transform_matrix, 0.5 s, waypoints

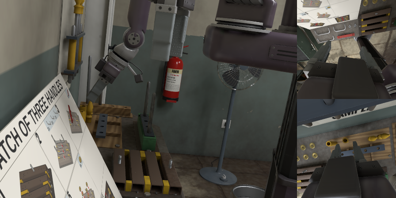R 480 11 126, 45 18 -88, 35 -94 -1, 40. L 165 410 336, 1 0 -100, 0 -100 0, 94. Camera 33 987 386, 25 -94 -23, -95 -29 13
right matrix: 0.824 0.346 0.449 0.480 0.297 -0.938 0.179 0.011 0.483 -0.014 -0.876 0.126; gripper: 0.040
left matrix: 1.000 0.000 0.008 0.165 0.000 -1.000 0.004 0.410 0.008 -0.004 -1.000 0.336; gripper: 0.094

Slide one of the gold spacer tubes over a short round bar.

right matrix: 0.803 0.371 0.467 0.487 0.317 -0.929 0.193 0.020 0.505 -0.007 -0.863 0.121
left matrix: 1.000 0.000 -0.001 0.165 0.000 -1.000 0.001 0.409 -0.001 -0.001 -1.000 0.336
